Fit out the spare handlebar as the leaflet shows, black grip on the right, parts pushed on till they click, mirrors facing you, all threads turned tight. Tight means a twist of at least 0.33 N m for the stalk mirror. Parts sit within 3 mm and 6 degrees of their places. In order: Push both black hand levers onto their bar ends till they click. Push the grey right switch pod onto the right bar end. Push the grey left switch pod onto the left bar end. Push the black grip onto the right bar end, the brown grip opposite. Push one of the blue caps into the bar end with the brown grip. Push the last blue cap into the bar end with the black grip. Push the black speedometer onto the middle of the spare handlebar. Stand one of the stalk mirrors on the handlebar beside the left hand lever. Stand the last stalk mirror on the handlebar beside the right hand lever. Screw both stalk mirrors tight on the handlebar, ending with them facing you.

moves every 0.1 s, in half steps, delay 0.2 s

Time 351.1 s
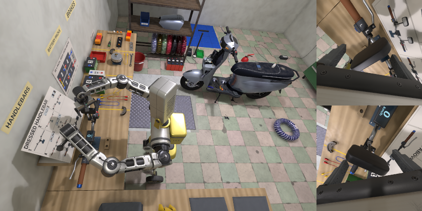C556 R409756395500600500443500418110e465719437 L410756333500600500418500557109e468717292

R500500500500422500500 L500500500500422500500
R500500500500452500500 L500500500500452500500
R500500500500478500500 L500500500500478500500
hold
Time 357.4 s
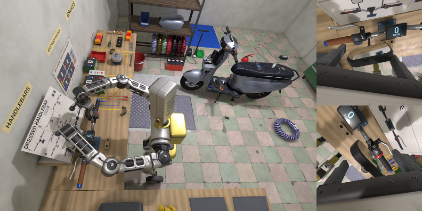C556 R409757395500600500402500518110e465719437 L410756333500600500518500598110e468719293

R500500500500392500500 L500500500500392500500
R500500500500392500500 L500500500500392500500
R500500500500390500500 L500500500500390500500
R500500500500390500500 L500500500500390500500
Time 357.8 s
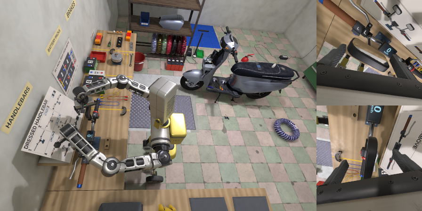C556 R409757395500600500420500440110e465720437 L410756333500600500440500580110e468718293

R500500500500396500500 L500500500500396500500e503490500
R500500500500422500500 L500500500500422500500
R500500500500452500500 L500500500500452500500
R500500500500478500500 L500500500500478500500
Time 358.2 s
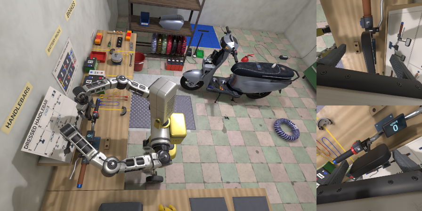C556 R409756395500600500487500401110e465721437 L410756333500600500401500513110e468716293

L500500500
hold
R500500500500500500460 L500500500500502500460
R500500500500500500460 L500500500500500500460
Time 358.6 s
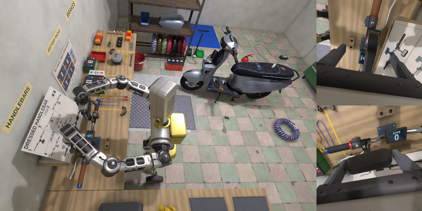C556 R409756395500600500502500400110e465721437 L410756333500600500400500498110e468716293

R500500500500500500460 L500500500500500500460
R500500500500500500490 L500500500500500500460
R500500500500500500490 L500500500500500500460
R500500500500500500490 L500500500500500500462
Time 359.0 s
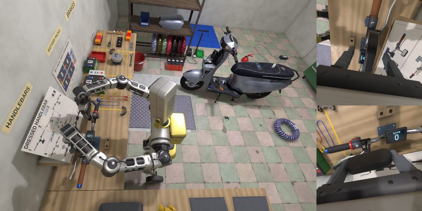C556 R409757395500600500502500400100e465721437 L410756333500600500400500499054e468716293

hold
hold
R500500500500508500500 L501500499500508500500
R500500500500546500500 L501500499500546500500
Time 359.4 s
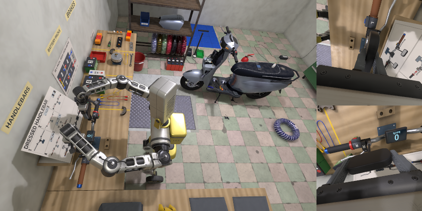C556 R409757395500600500502500400100e465721437 L410756333500600500400500498017e468716293

R500500500501588499500 L501500499499588499500
R500500500501606499500 L501500499500606500500
R500500500501610499500e504490498 L501500499500610500500
R500500500501610499500 L500500500500610500500
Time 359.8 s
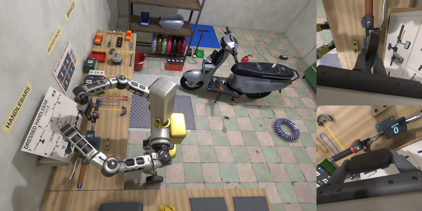C556 R409757395500600500458500409100e465720437 L410756333500600500409500542017e468717293

R500500500501610499500 L500500500500610500500
R500500500499610499500 L500500500500610500500
R500500500499610499500 L500500500500610500500
R500500500499610499500 L500500500500610500500
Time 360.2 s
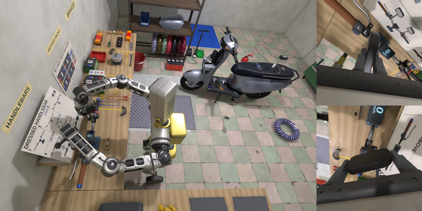C556 R409757395499600500405499470100e465719437 L410756333500600500470500595017e468718293

R500500500499610499500 L500500500500610500500
R500500500499608499500 L500500500500610500500
R500500500499608499500 L500500500500610500500
R500500500499610499500 L501500501500610500500
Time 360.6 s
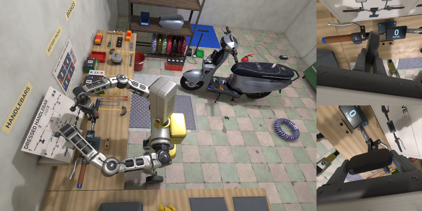C556 R409757395499600500414499550100e465718437 L410757333500600500550500586017e467720293

R500500500499610499500 L501500501500610500500
R500500500499610499500e504488498 L501500501500610500500
R500500500499610499500 L501500501500610500500
R500500500500610500500 L501500501500610500500
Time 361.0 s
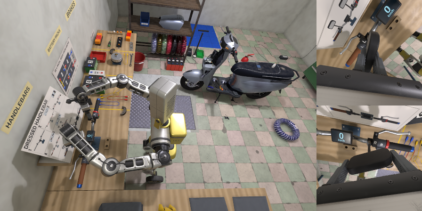C556 R409757395500600501479499598100e466716437 L410757333500600500598500521017e467721293

R500500500500610500500 L501500501500610500500
R500500500500610500500 L501500501500610500500
R500500500500608500500 L501500501500610500500
R500500500500608500500 L501500501500610500500
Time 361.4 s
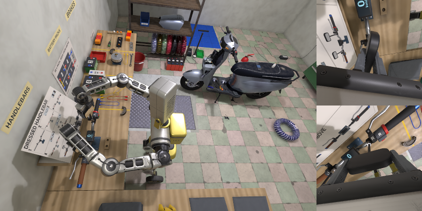C556 R409757395500600500558499581100e466715437 L410757333500600500581500442017e467721293

R500500500500604500500 L501500501500604500500
R500500500500578500500 L501500501500578500500
R500500500500548500510 L503500500500548500540
R500500500500524500500 L503500500500524500540
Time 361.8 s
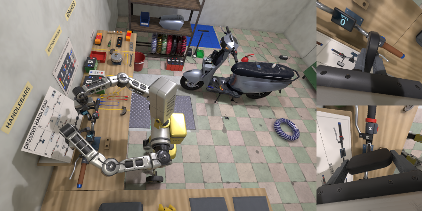C556 R409757395500600500599500517100e467713437 L410757333500600500517500401017e466722293

L501500501500508500540
L500500500500500500540
L500500500500500500540
L500500500500500500521
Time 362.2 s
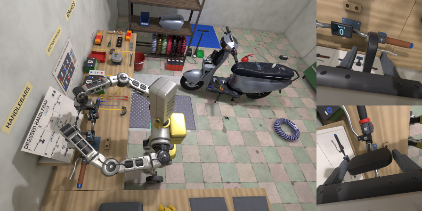C556 R409757395500600500600500501110e467713436 L410757333500600500501500400074e467722293

hold
hold
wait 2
R501500499500454500500 L500500500500454500500
R500500500500408500500 L500500500500408500500
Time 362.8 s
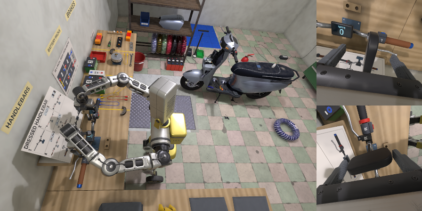C556 R409757395500600500600500501110e467713436 L410757333500600500501500400110e467722293

R500500500500392500500 L500500500500392500500
R500500500500390500500 L500500500500390500500e504488498
R500500500500390500500 L500500500500390500500
R500500500499392501500 L500500500501390501500
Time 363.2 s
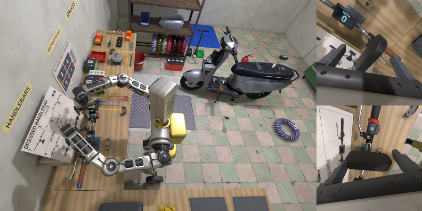C556 R409757394500600500578500562110e466715437 L410757333500600500562500421110e467721293

R499500501499392501500 L500500500501390501500
R500500500500390500500 L500500500500392500500
R500500500500390500500 L500500500500392500500
R500500500500390500500 L500500500500390500500
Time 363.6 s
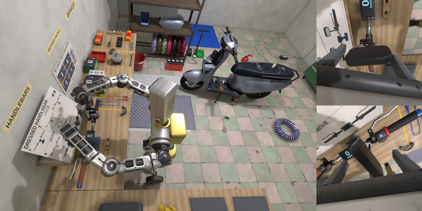C556 R409757395500600500507500600110e466717437 L410757333500600500600500493110e467720292

R500500500500392500500 L500500500500390500500
R500500500500392500500e500500500 L500500500500390500500
R500502500500390500500 L500500500500392500500
R500500500500390500500 L500500500500392500500
